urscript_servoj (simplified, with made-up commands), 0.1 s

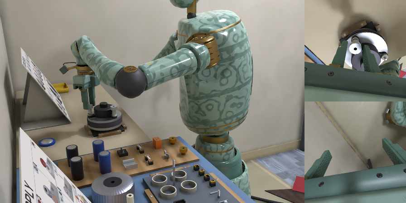R joints 57 22 123 126 83 131 -22, 35 -523 752, -2 -1 -100, 0 100 -1, 110. L joints 89 43 -69 103 131 -131 -96, 515 217 929, 0 0 -100, -37 -93 0, 33. Torso joints 237. Base. Camera 269 1375 1328, 1 -95 -32, -100 0 -3
right: servoj([0.9996, 0.3776, 2.1434, 2.2015, 1.4543, 2.2798, -0.3856])
right: rq_move(0)
left: servoj([1.5605, 0.7575, -1.1964, 1.8028, 2.2912, -2.2928, -1.6809])
left: rq_move(179)
set_torso([0.237])
set_base([0.000, 0.000, 0.0000])

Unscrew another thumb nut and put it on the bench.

left: servoj([1.5573, 0.7548, -1.1945, 1.7986, 2.2904, -2.2950, -1.6978])
set_base([0.000, 0.000, -0.0004])
